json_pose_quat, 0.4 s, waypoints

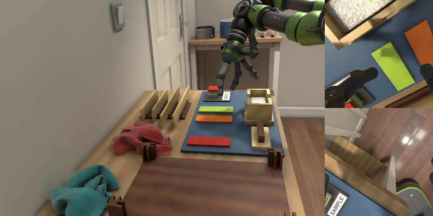R 633 -217 137, 24 2 -97, -47 -87 -13, 126, tips 0 -75 146, 12 74 147, -12 74 147. L 510 88 96, -2 4 -100, 24 97 4, 103, tips 0 63 146, 12 -106 126, -12 -8 147. Base. Camera 81 967 427, 60 -71 -37, -78 -62 -9
{"right": {"position": [0.633, -0.217, 0.137], "rotation": [0.040, -0.962, 0.247, -0.113], "gripper": 0.126, "thumb": [0.000, -0.075, 0.146], "index": [0.012, 0.074, 0.147], "middle": [-0.012, 0.074, 0.147]}, "left": {"position": [0.510, 0.088, 0.096], "rotation": [0.013, -0.120, -0.992, -0.020], "gripper": 0.103, "thumb": [0.000, 0.063, 0.146], "index": [0.012, -0.106, 0.126], "middle": [-0.012, -0.008, 0.147]}, "base": [0.000, 0.000, 0.000]}

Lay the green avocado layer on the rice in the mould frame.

{"left": {"position": [0.563, 0.089, 0.065], "rotation": [0.021, 0.134, -0.991, -0.017], "gripper": 0.104}}
